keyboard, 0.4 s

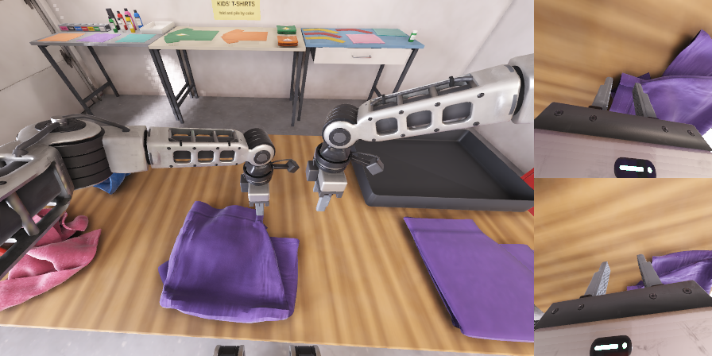R 133 409 301, 0 100 0, -3 0 -100, 49. L -20 471 321, 0 100 0, 3 0 -100, 36. Base. Head 0 48. Camera 520, 0 74 67, 100 0 0

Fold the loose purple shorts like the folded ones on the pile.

L> f8
